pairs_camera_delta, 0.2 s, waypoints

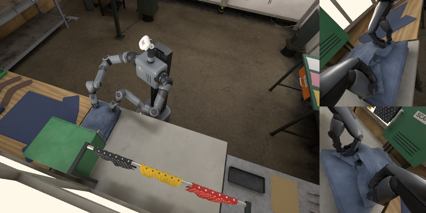R -621 -13 1587, -5 53 85, 15 84 -52, 9, tips 17 34 124, 25 60 125, 6 60 125, -14 60 121. L -458 22 1581, -5 51 86, 82 -47 32, 3, tips 17 -38 123, 24 -58 124, 6 -57 124, -13 -52 121. Base. Camera 2290, 5 -51 -86

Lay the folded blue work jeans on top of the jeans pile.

R: position x=-2 y=-4 z=+5 rotation rx=+0.2 ry=+0.1 rz=+0.1 grip=+1 thumb thumb_x=+1 thumb_y=-2 thumb_z=+0 index index_x=+0 index_y=+0 index_z=+0 middle middle_x=+0 middle_y=-1 middle_z=+0 ring ring_x=+0 ring_y=+1 ring_z=-1 | L: position x=+6 y=-1 z=+3 rotation rx=+0.1 ry=+0.2 rz=+0.1 grip=+1 thumb thumb_x=+0 thumb_y=+1 thumb_z=+1 index index_x=+0 index_y=+1 index_z=+0 middle middle_x=+0 middle_y=+0 middle_z=-1 ring ring_x=+0 ring_y=+0 ring_z=+0 | base forward=+0 left=+0 turn_left=+0.0
